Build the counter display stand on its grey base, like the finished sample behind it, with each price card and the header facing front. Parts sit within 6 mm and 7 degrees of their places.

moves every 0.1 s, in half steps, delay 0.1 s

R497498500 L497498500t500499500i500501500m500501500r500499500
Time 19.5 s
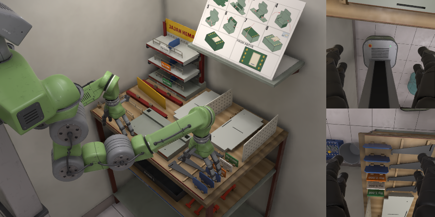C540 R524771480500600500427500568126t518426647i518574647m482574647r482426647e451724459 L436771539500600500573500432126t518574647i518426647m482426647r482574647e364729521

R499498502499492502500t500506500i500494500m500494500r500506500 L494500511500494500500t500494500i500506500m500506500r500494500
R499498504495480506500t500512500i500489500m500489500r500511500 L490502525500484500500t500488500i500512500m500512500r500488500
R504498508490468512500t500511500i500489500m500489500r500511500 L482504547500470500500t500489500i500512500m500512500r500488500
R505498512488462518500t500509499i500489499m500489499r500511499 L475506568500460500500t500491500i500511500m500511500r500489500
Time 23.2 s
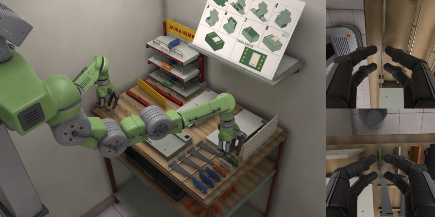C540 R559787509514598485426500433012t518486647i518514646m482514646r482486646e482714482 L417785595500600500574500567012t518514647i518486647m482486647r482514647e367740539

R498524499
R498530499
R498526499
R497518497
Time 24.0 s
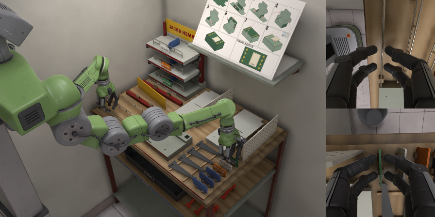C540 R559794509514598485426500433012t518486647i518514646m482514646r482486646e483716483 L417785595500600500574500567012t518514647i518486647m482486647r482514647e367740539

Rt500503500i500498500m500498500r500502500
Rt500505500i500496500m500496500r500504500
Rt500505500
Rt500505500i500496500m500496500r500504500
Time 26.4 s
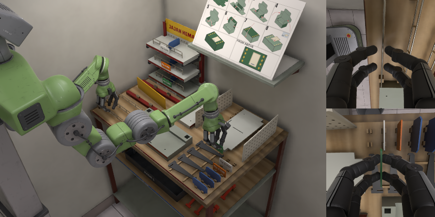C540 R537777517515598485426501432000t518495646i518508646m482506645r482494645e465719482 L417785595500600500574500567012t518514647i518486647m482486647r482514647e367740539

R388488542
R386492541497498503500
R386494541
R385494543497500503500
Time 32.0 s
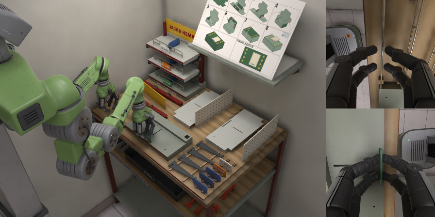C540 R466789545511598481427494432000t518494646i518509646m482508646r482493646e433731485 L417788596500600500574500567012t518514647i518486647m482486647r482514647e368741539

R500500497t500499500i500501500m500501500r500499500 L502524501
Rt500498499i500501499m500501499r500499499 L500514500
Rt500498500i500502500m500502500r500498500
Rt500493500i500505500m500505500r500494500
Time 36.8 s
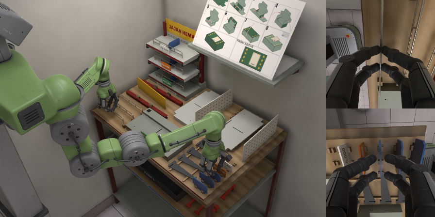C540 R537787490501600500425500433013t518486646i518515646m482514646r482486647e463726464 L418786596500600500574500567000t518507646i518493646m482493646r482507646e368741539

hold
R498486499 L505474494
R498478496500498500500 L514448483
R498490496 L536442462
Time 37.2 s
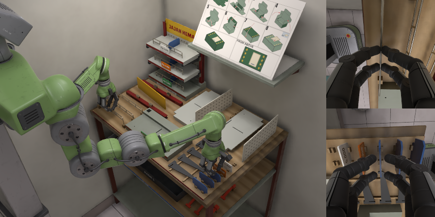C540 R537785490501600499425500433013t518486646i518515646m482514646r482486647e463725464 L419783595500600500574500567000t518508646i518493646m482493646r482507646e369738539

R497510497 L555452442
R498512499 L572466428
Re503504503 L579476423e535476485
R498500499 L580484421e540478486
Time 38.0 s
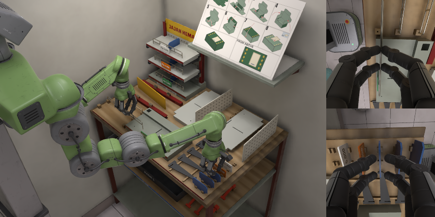C540 R537786489501600499426500433013t518486646i518515646m482514646r482486647e463727464 L451772565499600501574500567000t518508646i518493646m482493646r482507646e384731533

L579502423
R497498500 L571516429
L561530439
L537542461
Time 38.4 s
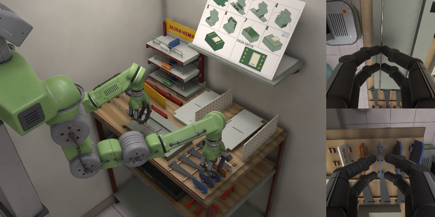C540 R537786489501600500426500433013t518486646i518515646m482514646r482486647e463726464 L465775551499600501574501567000t518508646i518493646m482493646r482507646e394731529

L517544483
L501532496
hold
hold
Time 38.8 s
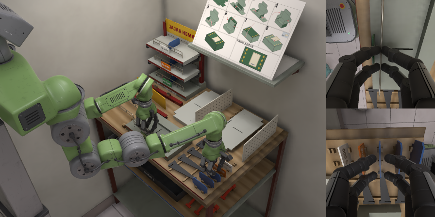C540 R537786489501600500426500433013t518486646i518515646m482514646r482486647e463726464 L469782547499600500574500567000t518508646i518493646m482493646r482507646e395734528

L497498500
hold
L496502502498498499500
L495504503
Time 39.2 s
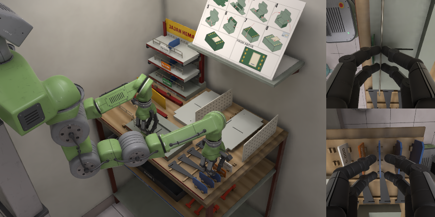C540 R537786489501600500426500433013t518486646i518515646m482514646r482486647e463726464 L469782547500600500574500567000t518508646i518493646m482493646r482507646e395735529

L495504503
L497502500
L497502500
L498502499
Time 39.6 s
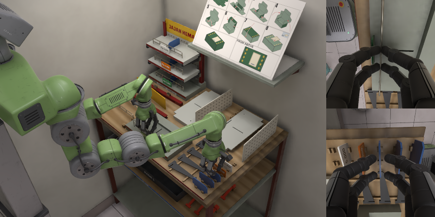C540 R537786489501600500426500433013t518486646i518515646m482514646r482486647e463726464 L468783548500600500573500568000t518508646i518493646m482493646r482507646e395735529

L500502497
L501500496
L498502499
L496504502
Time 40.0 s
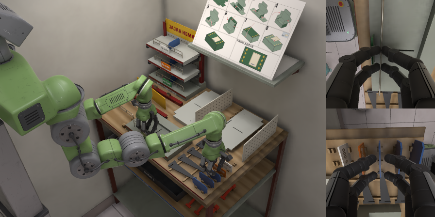C540 R537786489501600500426500433013t518486646i518515646m482514646r482486647e463726464 L469784547500600500573500568000t518508646i518493646m482493646r482507646e395735529

L497508503i500513494
L502508504
L502504504
hold
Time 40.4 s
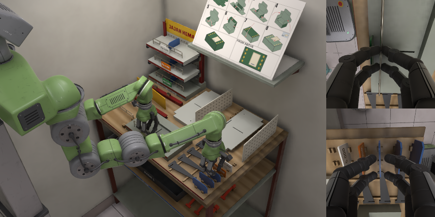C540 R537786489501600500426500433013t518486646i518515646m482514646r482486647e463726464 L469786548500600500573500568000t518508646i518493646m482493646r482507646e396736529

hold
hold
hold
R498516499 Lt500493497i500510496m500510495r500490495
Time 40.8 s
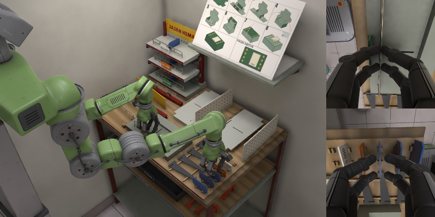C540 R537786489501600500426500433013t518486646i518515646m482514646r482486647e463726464 L469786548500600500573500568000t518508646i518493646m482493646r482507646e395736529

R500532500 L499498502t500498499i500503499m500504499r500496499
R498528499 Lt500501500i500499500m500499500r500501500
R499508502501500498500 Lt500501500i500499500m500499500r500501500
R497498500 Lt500502500i500498500m500498500r500502500
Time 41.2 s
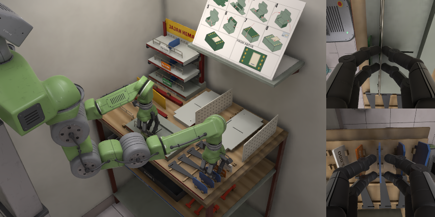C540 R537791489501600500426500433013t518486646i518515646m482514646r482486647e463728464 L470786549500600500573500568002t518510647i518491646m482491647r482509647e396736529

L496496499t500502500i500498500m500498500
Lt500504500i500496500m500496500r500504500
L496494499t500502500
L497478500t500502500i500497500m500497500
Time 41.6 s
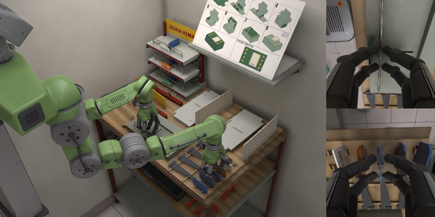C540 R537791489501600500426501433013t518486646i518515646m482514646r482486647e463728464 L470785548500600500573500568008t518512647i518489646m482489647r482511647e396736529

L496458502i500498500r500502500
L491446511500498500500t500501500
L483450527502494501500i500499500m500499500
L470472558502486501500
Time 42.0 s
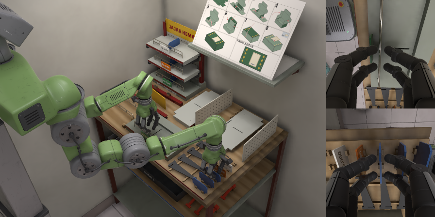C540 R537791489501600500426501433013t518486646i518515646m482514646r482486647e463728464 L468776551500600500572500569011t518514647i518486647m482486647r482514647e396732530

L456494588500480500500
L445510605500472500500
L443514611500468500500
L444516612500468500500
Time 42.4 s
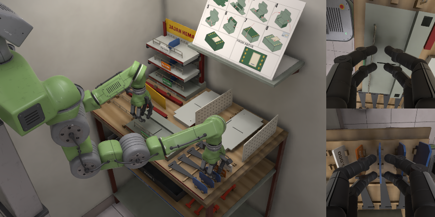C540 R537791489501600500426501433013t518486646i518515646m482514646r482486647e463728464 L459777571500600500558500581012t518514647i518486647m482486647r482514647e391733538

L447514609502470501500
L454512591502478501500
L464508566503486500500
L479504535503492500500
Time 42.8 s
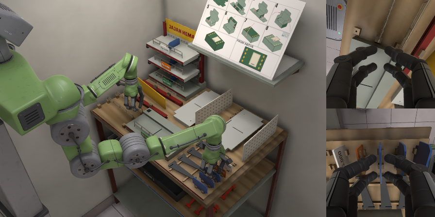C540 R537791489501600500426501433013t518486646i518515646m482514646r482486647e463728464 L450779589500600500545501589012t518514647i518486647m482486647r482514647e388733546

L491500511
L496498499500500500500
L497498497
hold
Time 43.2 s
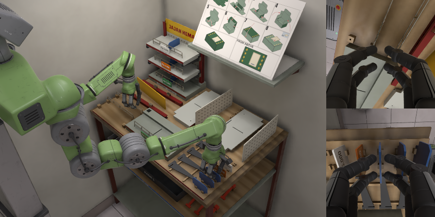C540 R537791489501600500426501433013t518486646i518515646m482514646r482486647e463728464 L449780592500600500543500590012t518514647i518486647m482486647r482514647e388733546

Rt500502501i500498501m500499501r500504500
Rt500504501i500496501m500496501r500506500
Rt500505500i500495500
Rt500506500i500494500m500494500r500506500
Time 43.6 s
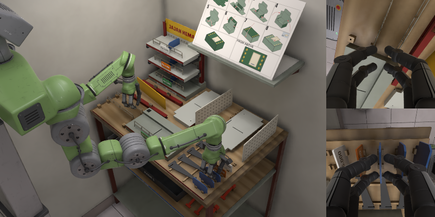C540 R537791489501600500426501433007t518489647i518512647m482511647r482490647e463728464 L449780592500600500543500590012t518514647i518486647m482486647r482514647e388733546

Rt500506500i500494500m500494500r500506500
Rt500505500i500494500m500494500
Rt500505497i500492496m500491496r500509496
Rt500515491i500478487m500477487r500523487
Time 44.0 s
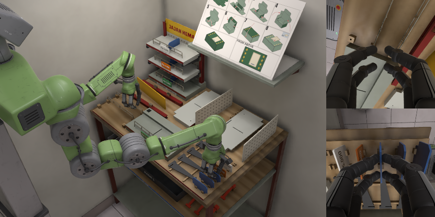C540 R537791489501600500426501433000t518493647i518508647m482508648r482493648e463728464 L449780592500600500543500590012t518514647i518486647m482486647r482514647e388733546

Rt500523485i500466477m500466476r500534476
Rt500525484i500465475m500464474r500536473
R497494500m500465475r500536474
R497480500r500535475
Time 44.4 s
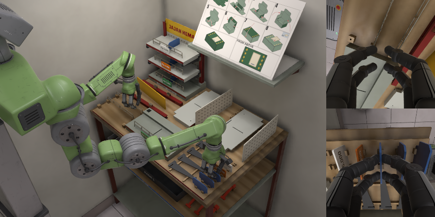C540 R537791489501600500426501433000t518494646i518507646m482507646r482494646e463728464 L449780592500600500543500590012t518514647i518486647m482486647r482514647e388733546

R496468499i500466476
R496472499
hold
hold
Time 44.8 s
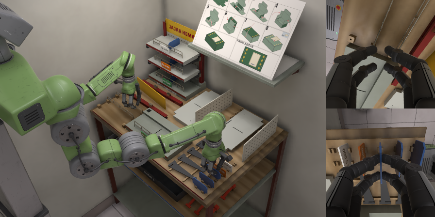C540 R537786489501600500426501433000t518494646i518507646m482507646r482494646e463727464 L449780592500600500543500590012t518514647i518486647m482486647r482514647e388733546

hold
R491474508500494500500 Lt500503500i500497500m500497500r500503500
R481448520500486500500 Lt500508500i500492500m500492500r500508500
R458442545500476500500 Lt500513500i500486500m500487500r500513500
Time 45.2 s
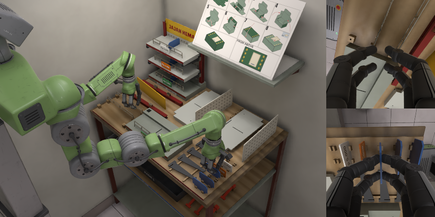C540 R536782491501600500429501430000t518494646i518507646m482507646r482494646e462725464 L449780592500600500543500590017t518517647i518484647m482483647r482517647e388733546

R437452567500466500500 Lt500517500i500483500m500483500r500517500
R424466580499458502500 Lt500518500i500481500m500481500r500519500
R422476586499450502500e464484525 Lt500518500i500481500m500481500r500519500
R424486583499446502500e467486525 Lt500518500i500481500m500481500r500519500
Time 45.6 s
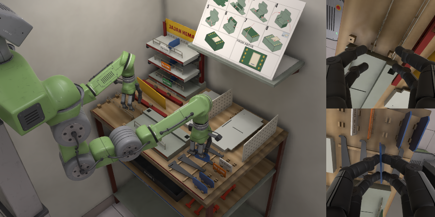C540 R522774506501600499452500412000t518494646i518507646m482507646r482494646e454722469 L448780592500600500543500590059t518538647i518463647m482463647r482537647e388733546

R429490577499442502500e471488523 Lt500518500i500481500m500481500r500519500e502496501
R436494569499442502500e477490522 Lt500518500i500481500m500481500r500519500e502502501
R438494566500442500500e479494522 Lt500517500i500481500m500481500r500519500
R440494564500442500500e484504523 L498498499t500519499i500482499m500482499r500519499
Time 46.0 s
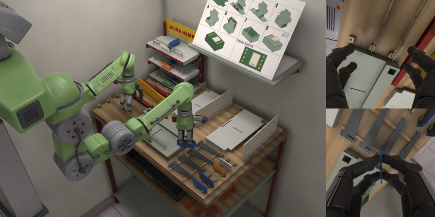C540 R507773523502600499497499400000t518494646i518507646m482507646r482494646e448720473 L449780592500600500543500590111t518564647i518437647m482437647r482563648e388733546

R438496566499442502500 Lt500512500i500486499m500486499r500514499
R437496570500442503500 Lt500507500
R435496573502442501500 Lt500503500
R427500577500446500500
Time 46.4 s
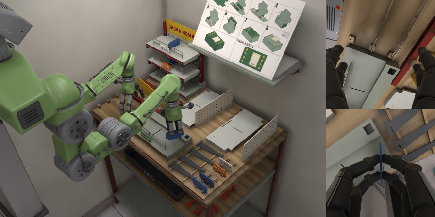C540 R495772536501600499533498406000t518494646i518507646m482507646r482494646e445720478 L449780592500600500543500590126t518574647i518426646m482426646r482574646e388733546

R423504581500450500500 Lt500500499
R424518580499456502500 Lt500499500
R433530572502464501500t500523486
R455542548502476501500
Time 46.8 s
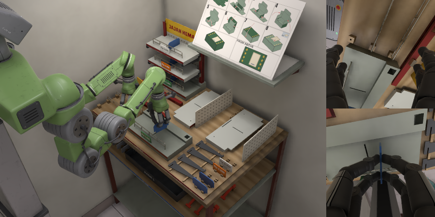C540 R479777554502600498563497423000t518494646i518507646m482507646r482494646e441719487 L448780592500600500543500590126t518574647i518426646m482426646r482574646e388733546

R478544523502484501500
R492530506 L500498497
R498512499503498500500
R500500497
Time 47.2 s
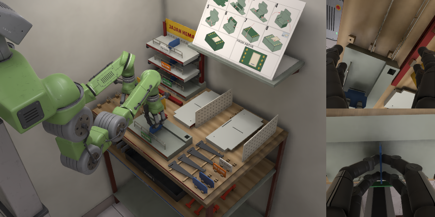C540 R477782556501600498567498426000t518494646i518507646m482507646r482494646e441722489 L449780592500600500543500590126t518574647i518426646m482426646r482574646e388733546

hold
hold
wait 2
R500498497
hold
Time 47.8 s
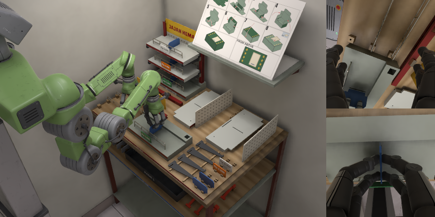C540 R478782556501600499567498426000t518494646i518507646m482507646r482494646e440722488 L449780592500600500543500590126t518574647i518426646m482426646r482574646e388733546

R500498497
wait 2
R500502497
R501506496
R501508496
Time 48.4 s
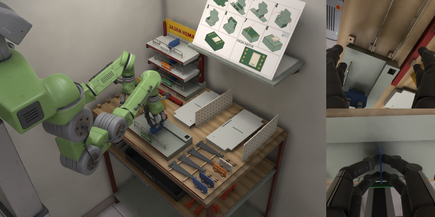C540 R478783556501600499567498426000t518494646i518507646m482507646r482494646e441723488 L449780592500600500543500590126t518574647i518426646m482426646r482574646e388733546

hold
R498502499
R498502499
R496502499
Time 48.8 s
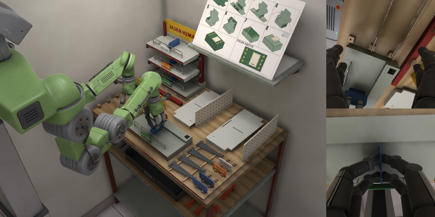C540 R478784556501600499567498426000t518494646i518507646m482507646r482494646e441723488 L449780592500600500543500590126t518574647i518426646m482426646r482574646e388733546

R496502499
R496502502
hold
R498502499
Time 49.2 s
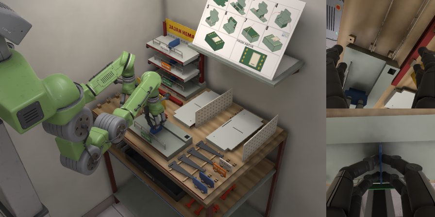C540 R478784556502600499567498426000t518494646i518507646m482507646r482494646e441723489 L449780592500600500543500590126t518574647i518426646m482426646r482574646e388733546

R499502494
R501502493
R502504494
hold
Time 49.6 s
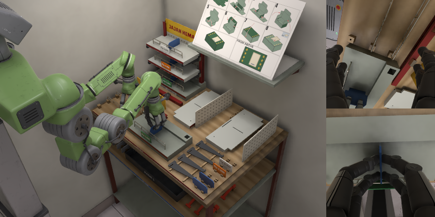C540 R478784556501600499567498426000t518494646i518507646m482507646r482494646e441723488 L449780592500600500543500590126t518574647i518426646m482426646r482574646e388733546

R497506497
R497508497
R498510499
R500516497
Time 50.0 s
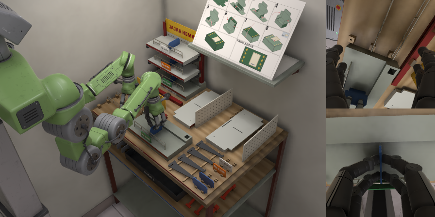C540 R478784556502600499567498426000t518494646i518507646m482507646r482494646e441723488 L448780592500600500543500590126t518574647i518426646m482426646r482574646e388733546

R498522496
R498522496
hold
hold
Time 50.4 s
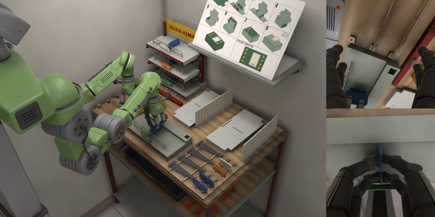C540 R478784556502600500567498426000t518494646i518507645m482507646r482495646e441723489 L448780592500600500543500590126t518574647i518426646m482426646r482574646e388733546

hold
R499512494
R498502496500500500500
R500496497
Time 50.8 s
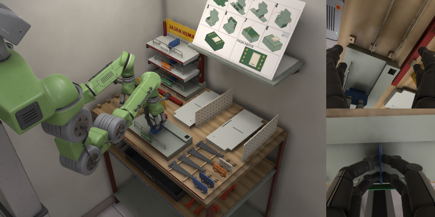C540 R478784556502600499567498426000t518494646i518507645m482507646r482495646e441723488 L449780592500600500543500590126t518574647i518426646m482426646r482574646e388733546

R500492497
R497490497
R497492497
hold
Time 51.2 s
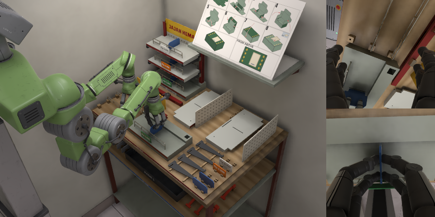C540 R478783556502600499567498426000t518494646i518507645m482507646r482494646e440723488 L449780592500600500543500590126t518574647i518426646m482426646r482574646e388733546

hold
R500500497503500503500
R501500496505500504500
hold
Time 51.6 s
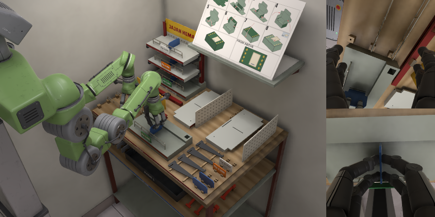C540 R478783556500600501567501426000t518494646i518507645m482507646r482494646e441723487 L449780592500600500543500590126t518574647i518426646m482426646r482574646e388733546

R498498496502498501500
hold
hold
hold
hold
